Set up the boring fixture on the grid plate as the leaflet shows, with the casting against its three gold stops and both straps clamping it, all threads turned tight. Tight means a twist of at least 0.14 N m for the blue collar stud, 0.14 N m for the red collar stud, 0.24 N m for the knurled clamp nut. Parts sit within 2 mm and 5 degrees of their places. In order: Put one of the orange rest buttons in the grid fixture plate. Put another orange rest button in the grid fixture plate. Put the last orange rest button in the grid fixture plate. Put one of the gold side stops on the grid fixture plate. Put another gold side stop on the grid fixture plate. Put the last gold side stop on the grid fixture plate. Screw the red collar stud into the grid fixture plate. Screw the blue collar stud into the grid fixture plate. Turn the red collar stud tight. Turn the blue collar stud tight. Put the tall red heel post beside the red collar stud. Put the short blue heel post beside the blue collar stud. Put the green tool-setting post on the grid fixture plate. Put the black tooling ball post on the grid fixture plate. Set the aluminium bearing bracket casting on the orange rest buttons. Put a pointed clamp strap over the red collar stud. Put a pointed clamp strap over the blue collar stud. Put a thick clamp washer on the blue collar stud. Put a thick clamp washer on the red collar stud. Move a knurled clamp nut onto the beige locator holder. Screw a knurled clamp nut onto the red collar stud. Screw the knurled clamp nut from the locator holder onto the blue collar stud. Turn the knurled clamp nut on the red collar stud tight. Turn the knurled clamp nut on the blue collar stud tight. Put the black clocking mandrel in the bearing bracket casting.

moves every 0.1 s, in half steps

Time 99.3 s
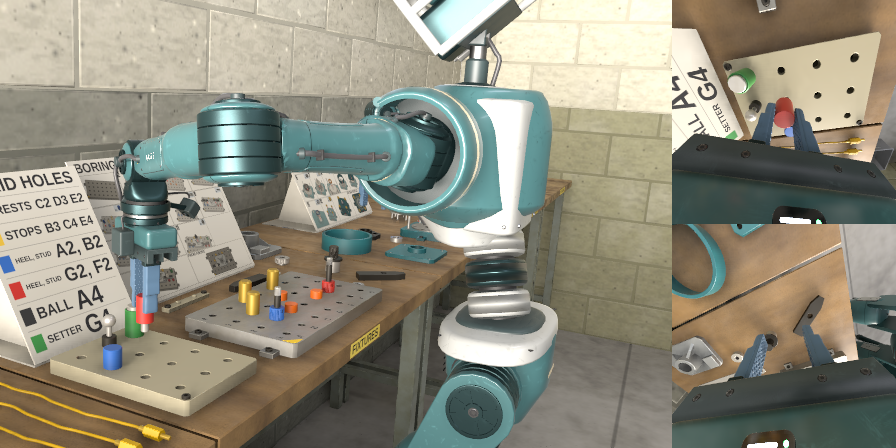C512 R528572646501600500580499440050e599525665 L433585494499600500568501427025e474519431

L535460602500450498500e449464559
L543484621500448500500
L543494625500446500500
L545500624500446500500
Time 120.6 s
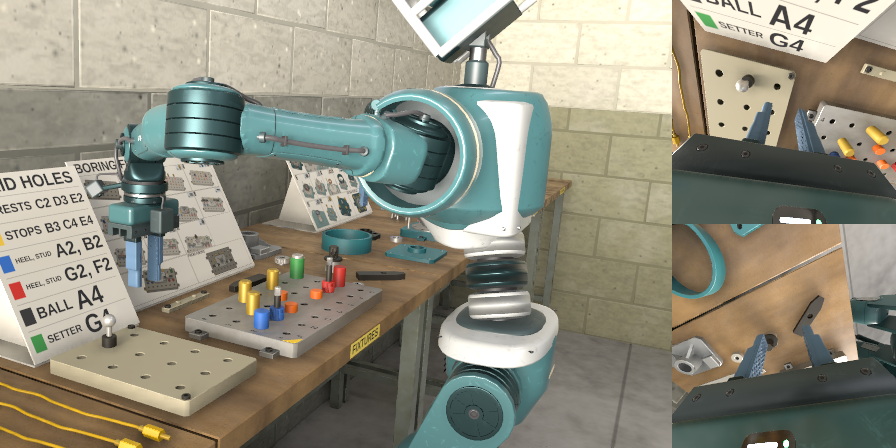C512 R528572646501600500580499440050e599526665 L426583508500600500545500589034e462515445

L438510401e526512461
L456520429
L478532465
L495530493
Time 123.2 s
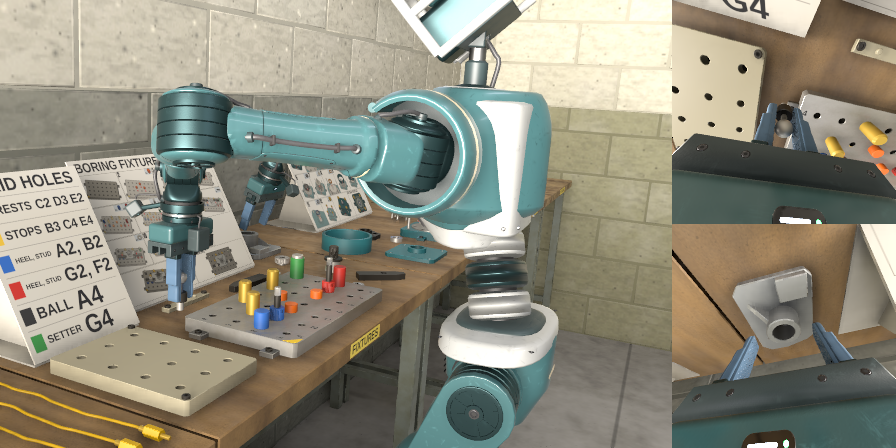C512 R454593673471594516452500412076e544540659 L440592521499600499545501589021e459517452

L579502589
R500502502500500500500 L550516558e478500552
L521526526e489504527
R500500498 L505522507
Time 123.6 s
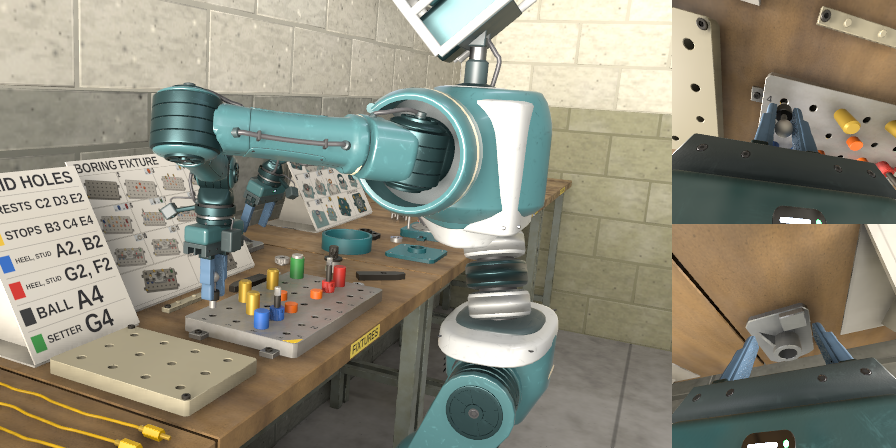C512 R453594673471594517452501412076e544541658 L451596534499600499545501589021e454517463

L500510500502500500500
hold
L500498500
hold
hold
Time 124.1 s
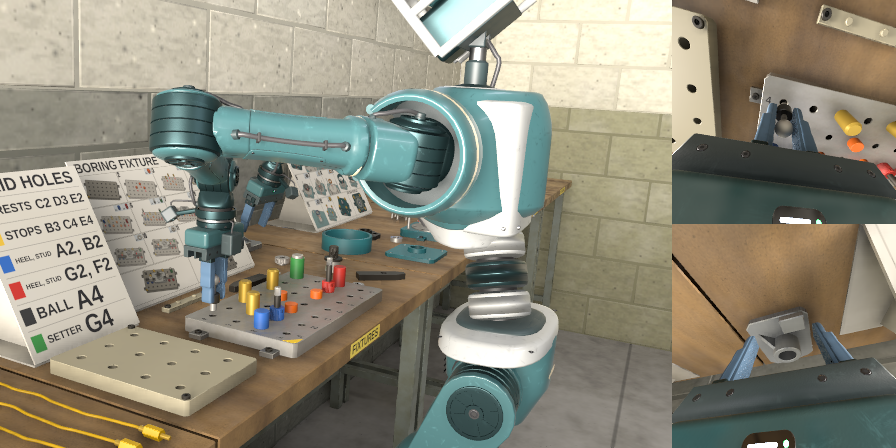C512 R453594673471594517452501412076e544541658 L451596534499600500545500589021e454518463

R500484502502500504500 L500504500
R493472509505498509500 L500512500
R464476532508494517500 L500524500
R440494550512492523500 L500530500
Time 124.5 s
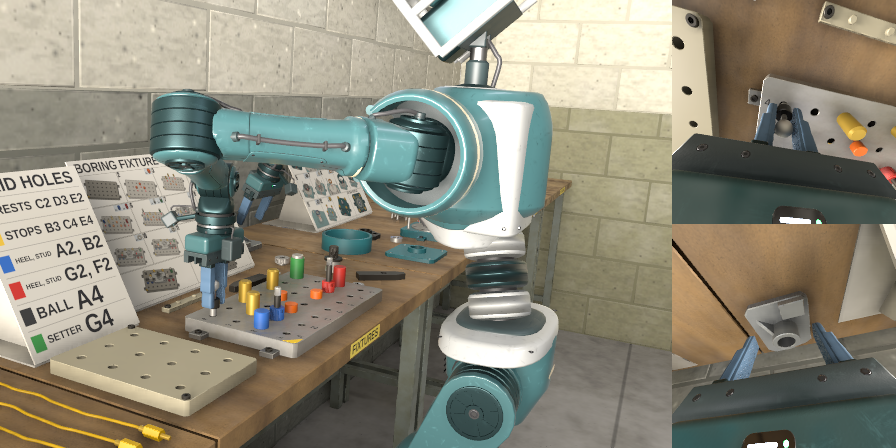C512 R449590677463591520454500411076e544540659 L451599534499600500545501589021e453519463

R443512544510494519500 L500526500
R465524524505496511500 L500516500
R485518508 L500506500
hold
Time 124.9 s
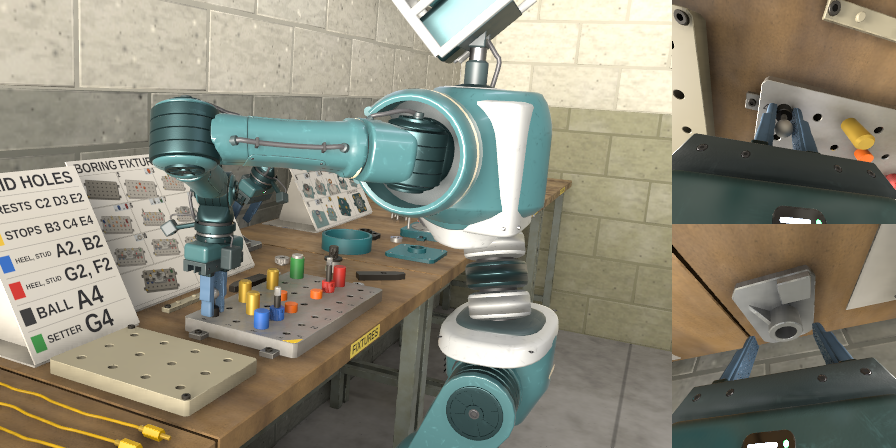C512 R442593682456587521457500410076e540542656 L451602534499600500545500589021e453521464

hold
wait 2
R494512503 L500502500500500500511
R485524506 L500500500
R479536508 L500486500
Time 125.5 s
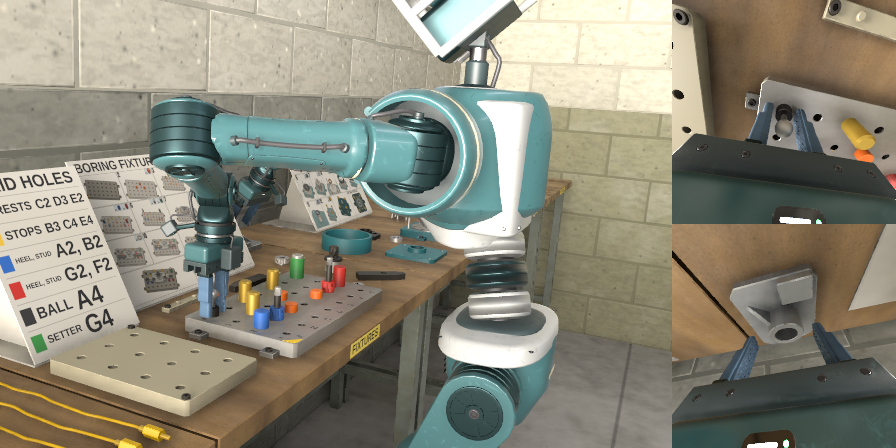C512 R441596683456587521457500410076e538543654 L451602534499600500545500589032e453521464

R477540510 L500466500
R481534508 L500436500
R487522505502500500470 L498408498e510458483
R496510504 L498390482e520448468
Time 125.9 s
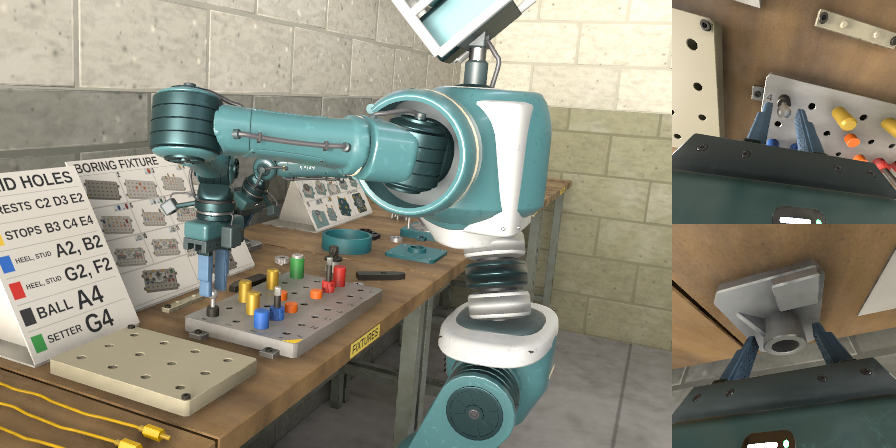C512 R437603684456587521457500410076e532545650 L451590534499600500545500589032e454516461

R500500500 L496388461
R506486497500498502500 L492406429
R515466492500494502500 L487432402
R532438483500484500500 L485464384
